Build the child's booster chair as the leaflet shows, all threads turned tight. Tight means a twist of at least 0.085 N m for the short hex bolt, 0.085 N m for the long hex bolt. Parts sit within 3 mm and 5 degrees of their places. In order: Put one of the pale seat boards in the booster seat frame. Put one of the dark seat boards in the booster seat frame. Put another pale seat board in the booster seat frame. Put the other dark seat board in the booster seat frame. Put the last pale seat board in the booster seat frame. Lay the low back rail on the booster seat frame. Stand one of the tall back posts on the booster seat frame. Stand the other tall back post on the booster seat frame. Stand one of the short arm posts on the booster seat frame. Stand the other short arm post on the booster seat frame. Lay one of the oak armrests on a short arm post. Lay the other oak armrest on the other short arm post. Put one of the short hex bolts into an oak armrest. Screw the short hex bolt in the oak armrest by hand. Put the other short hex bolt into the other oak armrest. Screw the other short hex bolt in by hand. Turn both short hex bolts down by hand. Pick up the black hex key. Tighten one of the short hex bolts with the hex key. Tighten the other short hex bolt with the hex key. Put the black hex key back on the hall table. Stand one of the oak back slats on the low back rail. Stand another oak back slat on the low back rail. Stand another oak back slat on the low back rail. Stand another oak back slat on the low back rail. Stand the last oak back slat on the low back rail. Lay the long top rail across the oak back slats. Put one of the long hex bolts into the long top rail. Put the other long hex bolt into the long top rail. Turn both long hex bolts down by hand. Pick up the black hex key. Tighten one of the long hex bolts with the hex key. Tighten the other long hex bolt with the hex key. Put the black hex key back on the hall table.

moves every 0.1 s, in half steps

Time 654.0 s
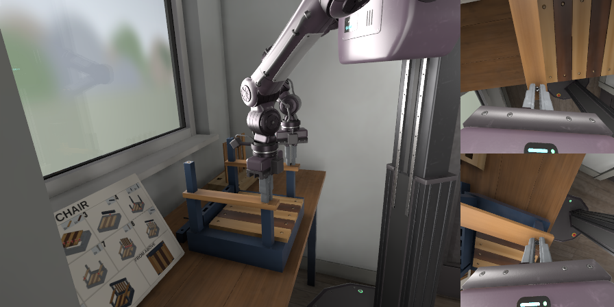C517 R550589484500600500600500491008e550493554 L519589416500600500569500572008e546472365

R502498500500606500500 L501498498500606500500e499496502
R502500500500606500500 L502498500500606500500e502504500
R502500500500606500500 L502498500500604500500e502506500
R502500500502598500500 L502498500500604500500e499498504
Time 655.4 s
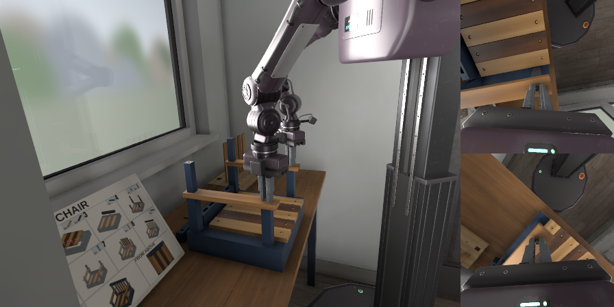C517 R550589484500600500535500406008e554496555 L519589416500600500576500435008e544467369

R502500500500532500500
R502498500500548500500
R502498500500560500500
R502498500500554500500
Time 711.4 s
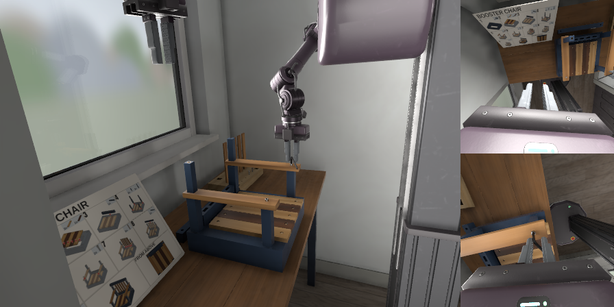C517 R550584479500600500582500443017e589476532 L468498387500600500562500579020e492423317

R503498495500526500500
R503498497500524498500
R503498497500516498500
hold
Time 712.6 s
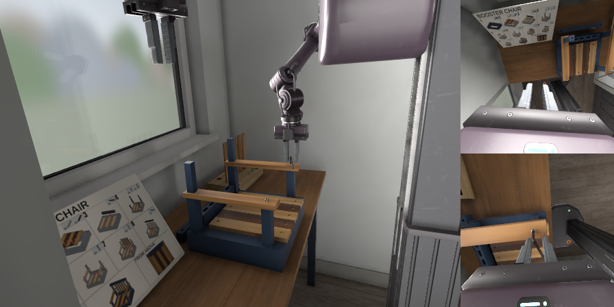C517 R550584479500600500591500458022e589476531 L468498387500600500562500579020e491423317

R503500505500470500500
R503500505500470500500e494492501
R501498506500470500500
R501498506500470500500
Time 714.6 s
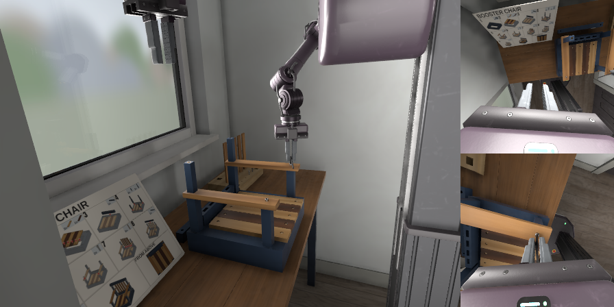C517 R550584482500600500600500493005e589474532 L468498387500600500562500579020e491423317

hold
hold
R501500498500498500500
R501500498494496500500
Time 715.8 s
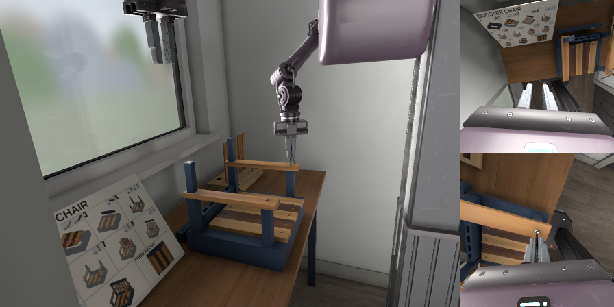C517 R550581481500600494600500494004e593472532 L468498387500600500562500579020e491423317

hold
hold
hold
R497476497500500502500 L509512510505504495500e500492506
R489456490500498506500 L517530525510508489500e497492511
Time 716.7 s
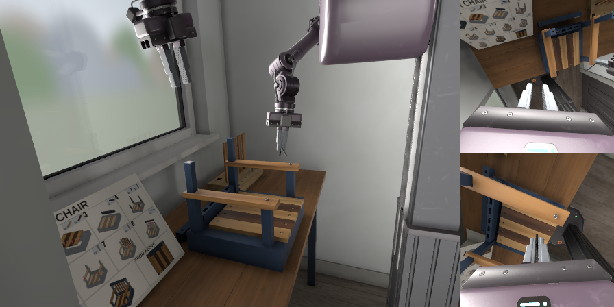C517 R539573475487599490599513502004e592471533 L474509397515598510569482571020e487426321

R418486445494482533500e467510498 L529556559521518476500
R420486446494482533500e466510496 L533554558521518476500
R422484446494480533500e470514495 L535554555521516476500
R422482446494480533500e469518493 L533554556521516476500
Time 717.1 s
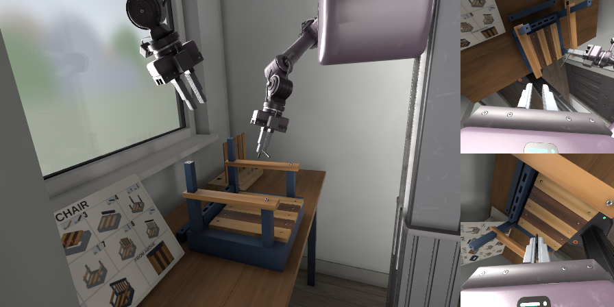C517 R521570463466593483592536515004e584474532 L480521410535591521571459557020e480434328

R420484446492480533500e466520490 L531554556523516476500
R420484446492480533500e464522487 L531556556523516476500
R423484447494482533500e462522487 L528562555521516476500
R429484450493484531500 L527570549517516479500
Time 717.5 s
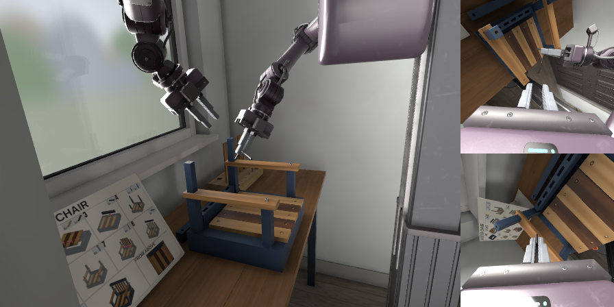C517 R500566450446579471575561527004e576478529 L487536425557577529567436538020e473445339

R445486460496486524500 L525578535511510487500
R462490473496490517500 L526580520507504494500
R485494483 L528560512
L527538510
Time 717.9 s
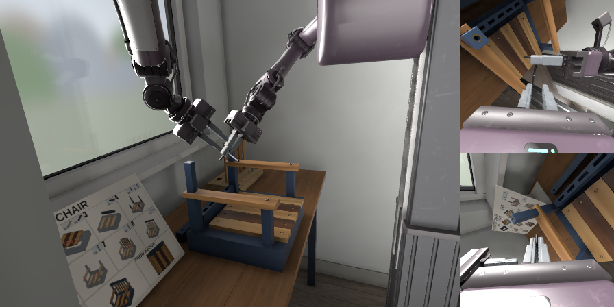C517 R491564444439571464564570530004e572482527 L492553430564571530564429530020e470457348

L516516506
R502500501 L506504500
hold
hold
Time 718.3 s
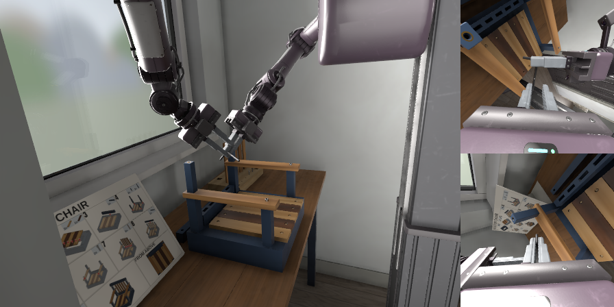C517 R491564444439571464564570530004e572482527 L495555431564571530564429530020e470458349

hold
hold
L501498496
L499498496
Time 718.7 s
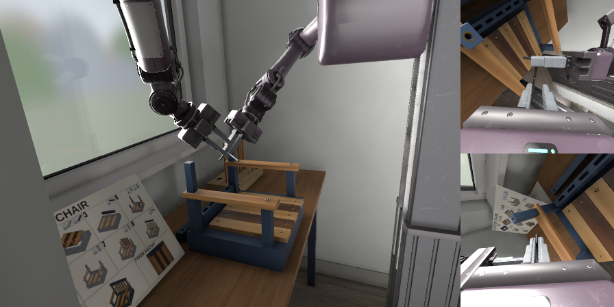C517 R491564444439571464564570530004e572482527 L494555431564571530564429531020e470458349

hold
hold
hold
hold
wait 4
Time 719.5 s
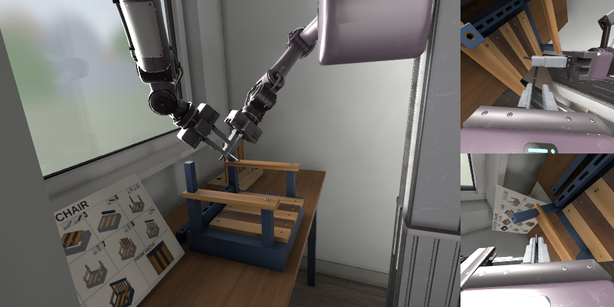C517 R491564444439571464564570530004e572482527 L494555431564571530564429531020e470458349

L510506498
L516514496
L518518497
L516518500
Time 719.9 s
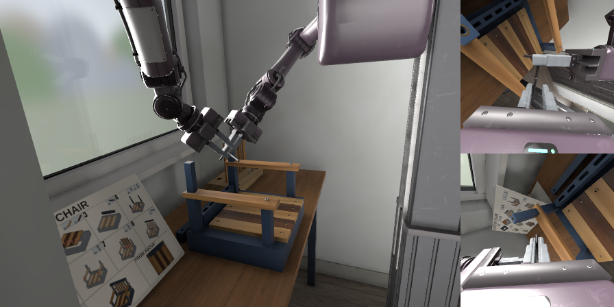C517 R491564444439571464564570530004e572482527 L497558431564571530564429531020e470460349

L517516504
L516512506
L514512505
L513510503
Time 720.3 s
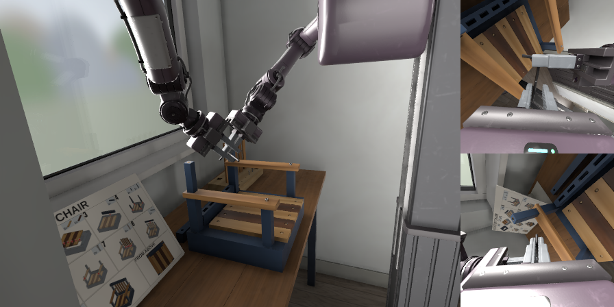C517 R491564444439571464564570530004e572482527 L499561432564571530564429530020e470462350

L509506502
R501498498
hold
hold
L501498498500500500480
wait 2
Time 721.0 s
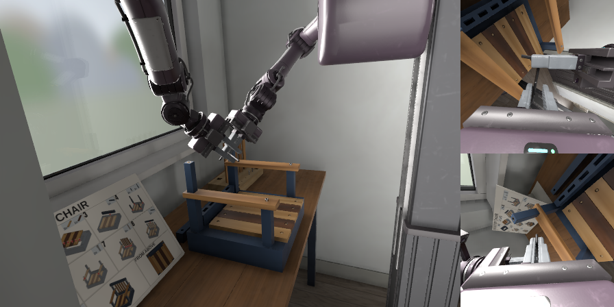C517 R491564444439571464564570530004e572482527 L500562432564571530564429531020e470463351

hold
L502498500
hold
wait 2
R502500500502500501516
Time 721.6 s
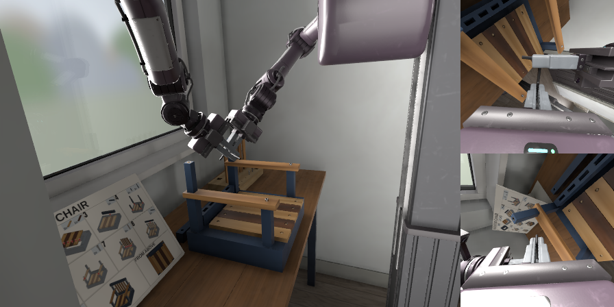C517 R491564444439571464564570530004e572482527 L500562432564571530564430530004e470463351

hold
hold
hold
hold
hold
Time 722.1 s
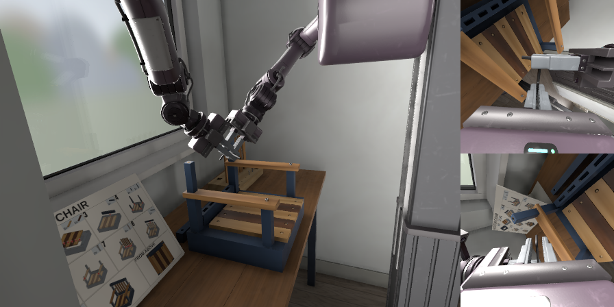C517 R491564444439571464564570531020e572482527 L500562432564571530564429531004e470463351

R509490502
R521476509
R527458518
R530440519502498500500
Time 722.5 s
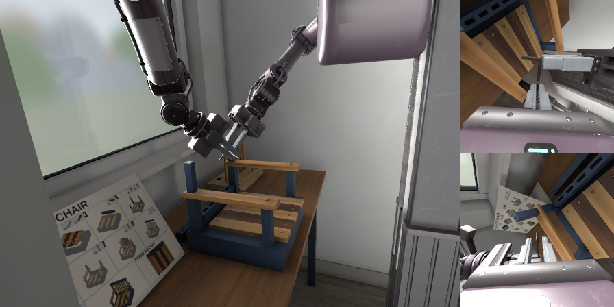C517 R494560445439571464564570531020e577479529 L500562432564571530564429531004e470463351

R521432528505490497500 L504490499
R506438540513480493500 L501476498
R498446550518474489500e504442509 L500466498
R497450552522470488500e495444505 L500466498
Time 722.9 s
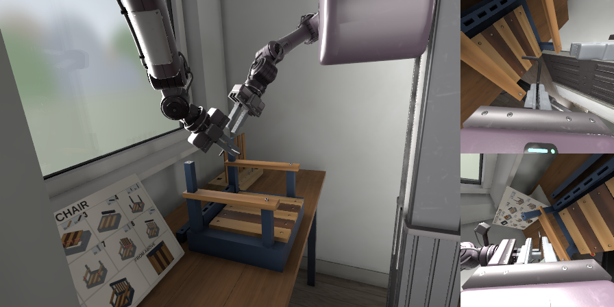C517 R497545454447576463562565545020e583467533 L500557432564571530564430531004e470461349

R497450554522470488500 L501476498
R497450554520472489500 L503488497
R499450554520472489500
R497450554522472488500
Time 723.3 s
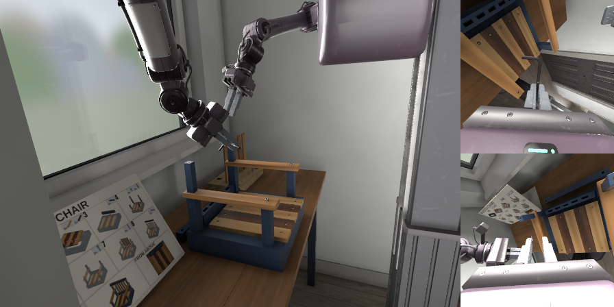C517 R496534467462586466554551567020e582458533 L500554432564571530564429531004e470459348

R497450554522472488500
R497450554520472489500
R497450552520470489500
R497450552520470491500
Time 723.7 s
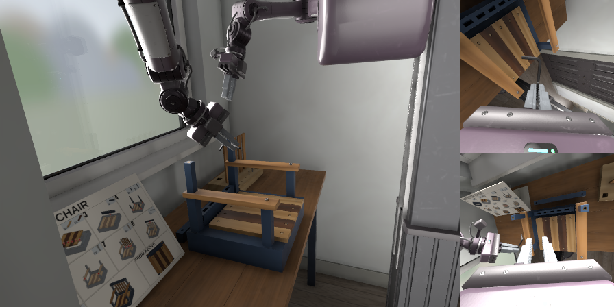C517 R496524479476593473541535584020e578450532 L500554432564571530564429531004e470459348

R497448554520472491500e467454486
R497448554520472489500e466440480
R497448554522472488500e464432474 L501498498
R497450554522472490500e469428469
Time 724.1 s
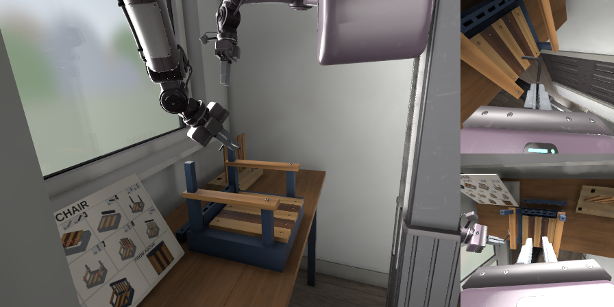C517 R495512492489598484524519595020e573438528 L500554432564571530564429531004e470459348

R497450554520472491500e472426464
R497450554520472489500e473426457
R499456546516478492500e475434457
R500468533513484495500e482450463
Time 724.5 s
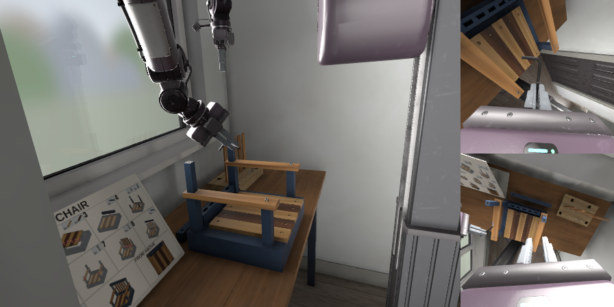C517 R494502504498600496505504600020e569422520 L500554432564571530564429531004e470459348

R501482518507490496500e485470475
R502492508504496499500
L502498500
hold
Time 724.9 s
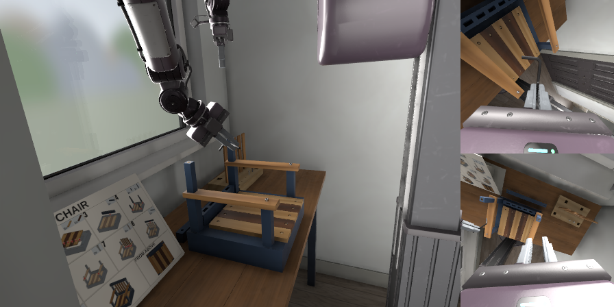C517 R494500507500600500500500600020e568418517 L500554432564571530564429531004e470459348

hold
B502499498
B508496491
B517492481
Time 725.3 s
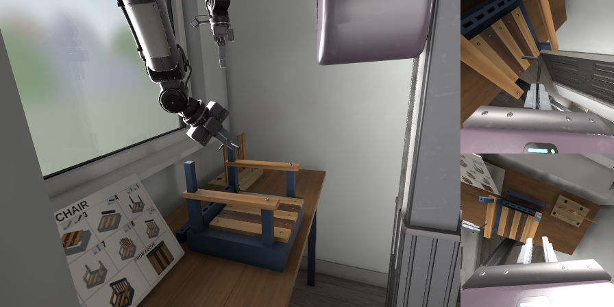C517 R495499508500600500501500600020e568418519 L500554434564571530564429530004e469459351

B525487472
B532483464
R499504511 B537481459
B539479455
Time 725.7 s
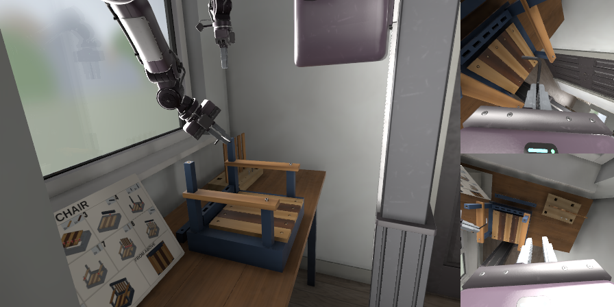C517 R496500530500600500512500599020e571419531 L494554455567571523567429523004e455459376

B540479454
B539479456
B536481459
B530484464
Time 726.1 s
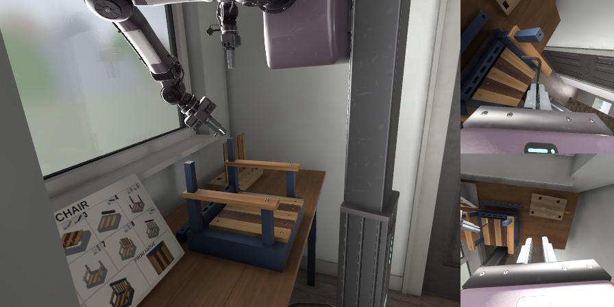C517 R504500557500600500525500597020e578418548 L491554483569571513569429514004e441459409

B524488472
B517491481
B509495490
hold
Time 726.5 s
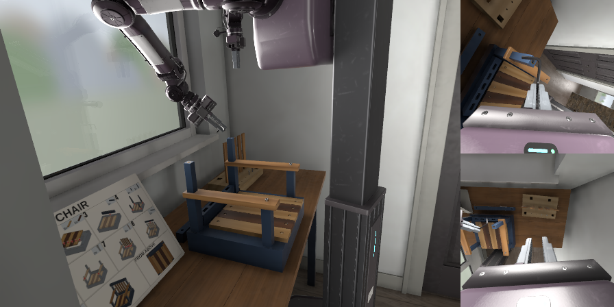C517 R509500570500600500531501595020e583418555 L491554497570571508570429509004e437459425

hold
hold
hold
hold
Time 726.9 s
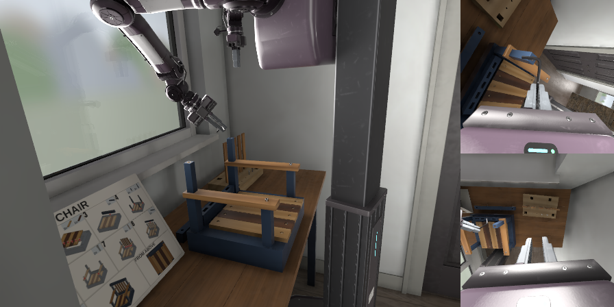C517 R509499567500600500531500595020e582418555 L492554495570571509570429509004e437459425

hold
hold
hold
hold
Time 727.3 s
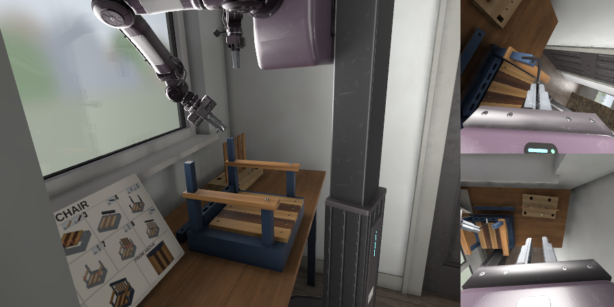C517 R509500569500600500531500595020e582418555 L491554496570571508570429509004e437459425

L500500494
L489508490501504506500
L474522486502508514500
L460540479503512520500
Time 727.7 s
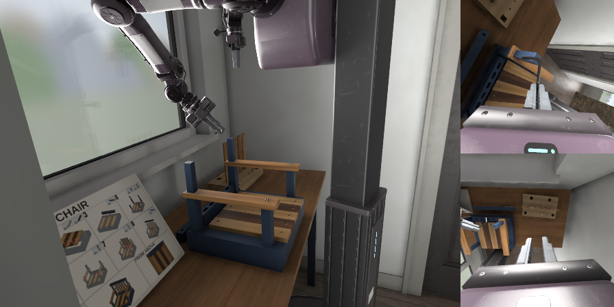C517 R509499568500600500531500595020e582418555 L489557494567574507574433506004e437458426

L449552472504516526500e503506514
L444558467504518530500e502514510
L442560465504518530500e501522506
L442560467504520530500e501530504
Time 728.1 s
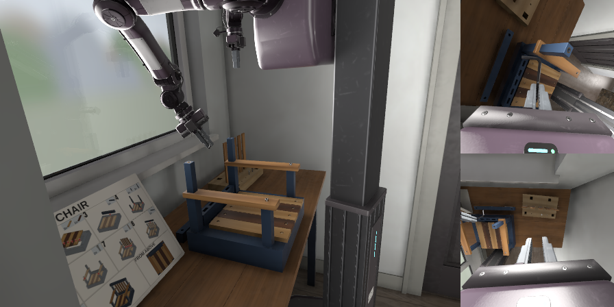C517 R509500568500600500531500595020e582418555 L478568489553585502585447496004e437461427

L440560468504518530500e502526501
L442558467504518530500e502526500
L441560470504518532500e502534493
L443566469504518530500e504540493
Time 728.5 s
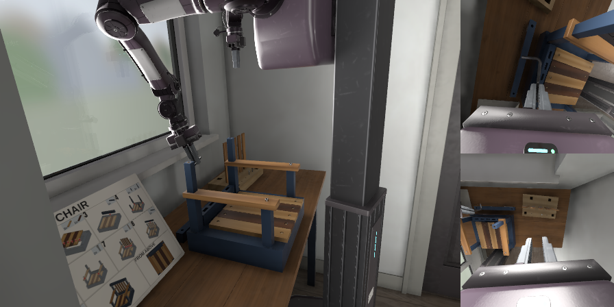C517 R509500568500600500531500595020e582418555 L464581482533595499593468482004e437467425

L441570470505518530500e505536503
L446578473505516528500e510548498
L452584475504514524500e513564493
L461590477503512520500e519564503
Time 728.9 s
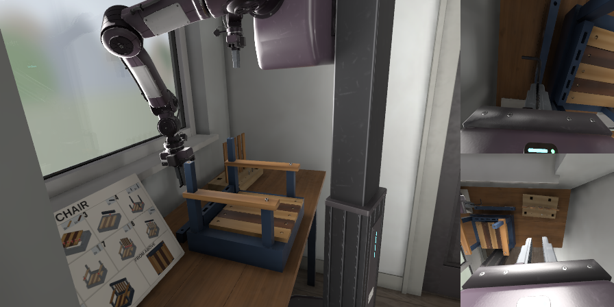C517 R509500568500600500531500595020e582419555 L452598476512599499594488468004e439478424

L469592485503510518500e526566512
L481596490503506512500e534572518
L490598492501504506500e540572527
L495590497501502504500
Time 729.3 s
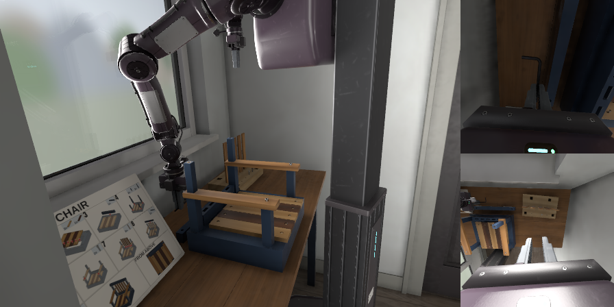C517 R509500568500600500531500595020e582419555 L445620473501600500593499462004e446493427

L502580500
L502562500
L502542500
L501518498
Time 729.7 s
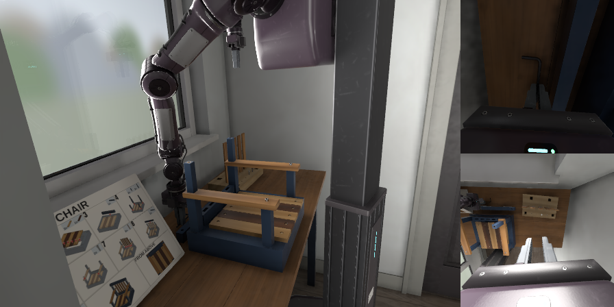C517 R509500568500600500531500595020e582419555 L445636473500600500592500462004e455504433

hold
L500498498
hold
hold
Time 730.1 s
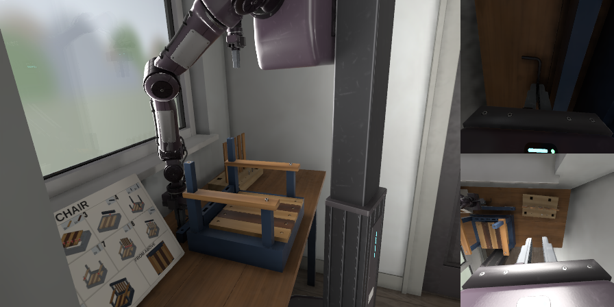C517 R509500568500600500531500595020e582419555 L445638473500600500592500462004e456505434

hold
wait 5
L502502500
L502506500
L504508499
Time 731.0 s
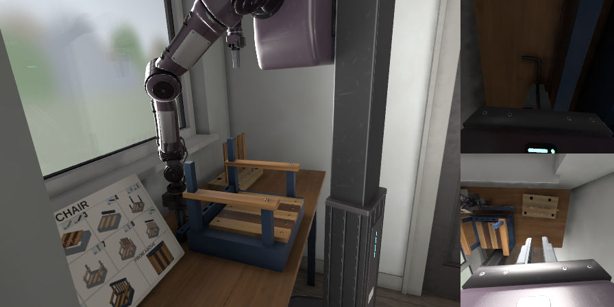C517 R509500568500600500531500595020e582419555 L445639473500600500592500462004e457506434

L504508499
L504508499
L502506500
L502502500
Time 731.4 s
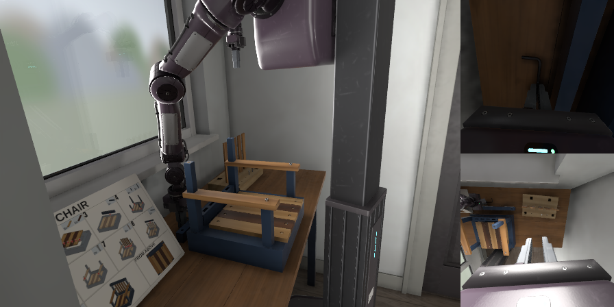C517 R509500568500600500531500595020e582419555 L445641474500600500592500462004e459507435

L501498498
L501496498
hold
hold
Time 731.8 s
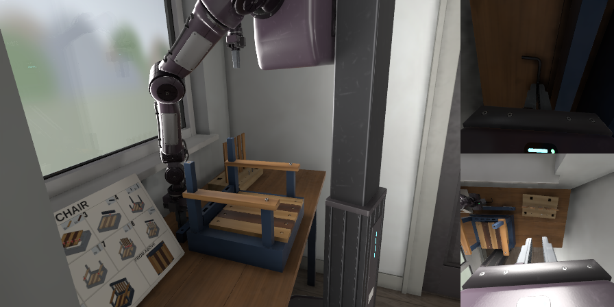C517 R508500568500600500531500595020e582419555 L445641474500600500592500462004e458507435

hold
hold
L501496498500500500518
hold
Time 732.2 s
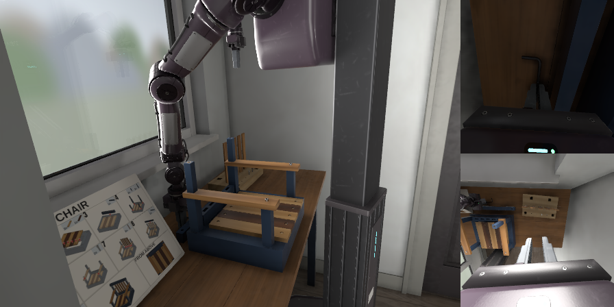C517 R509500568500600500531500595020e582419555 L445640474500600500592500462004e458507435

hold
hold
hold
hold
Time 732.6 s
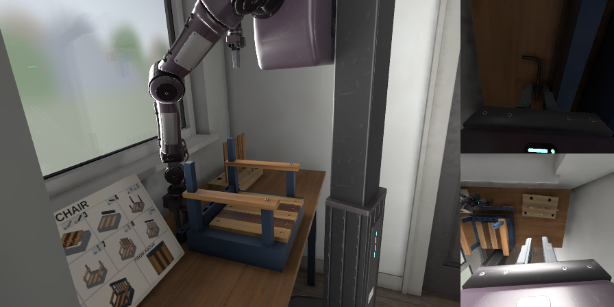C517 R509500568500600500531500595020e582419555 L445640474500600500592500462022e458507435

L501496498
L501482498
L501464498
L500446498
